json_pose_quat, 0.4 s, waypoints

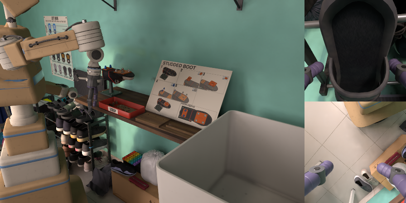R 303 -235 873, -13 0 -99, 43 90 -6, 60, tips 0 -39 146, 0 38 147. L 382 476 523, 40 17 -90, -39 92 1, 89, tips 0 53 146, 0 -52 147. Base. Camera 128 -1253 1269, 39 85 -35, 91 -42 0
{"right": {"position": [0.303, -0.235, 0.873], "rotation": [0.063, -0.220, -0.973, 0.017], "gripper": 0.060, "thumb": [0.000, -0.039, 0.146], "index": [0.000, 0.038, 0.147]}, "left": {"position": [0.382, 0.476, 0.523], "rotation": [0.217, -0.193, 0.956, 0.047], "gripper": 0.089, "thumb": [0.000, 0.053, 0.146], "index": [0.000, -0.052, 0.147]}, "base": [0.000, 0.000, 0.000]}

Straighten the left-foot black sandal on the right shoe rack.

{"right": {"rotation": [0.063, -0.220, -0.973, 0.016]}, "left": {"position": [0.300, 0.440, 0.654], "rotation": [0.173, -0.201, 0.963, 0.036], "gripper": 0.088}}
